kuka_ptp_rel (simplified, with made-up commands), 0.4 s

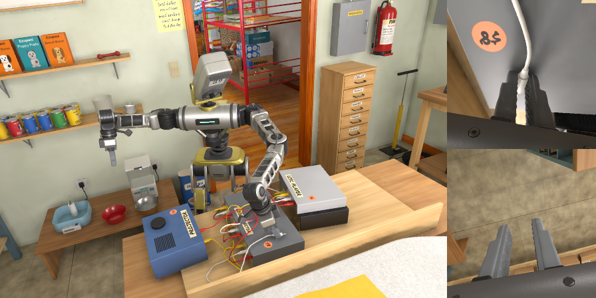R joints 88 88 -61 119 -84 107 -86, 342 -401 270, 16 -5 -99, 88 45 12, 24. L joints 85 24 -92 46 -109 95 121, 592 310 98, -5 36 -93, -99 -15 0, 10. Torso joints 394. Base. Camera 1424 295 897, -87 -15 -47, -12 99 -10

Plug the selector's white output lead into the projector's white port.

R: PTP_REL {A1 0.01, A2 0.20, A3 0.00, A4 0.10, A5 0.06, A6 -0.09, A7 -0.08}
L: PTP_REL {A1 2.55, A2 0.66, A3 0.50, A4 2.24, A5 0.62, A6 2.93, A7 0.09}
L: GRIP(0.0)
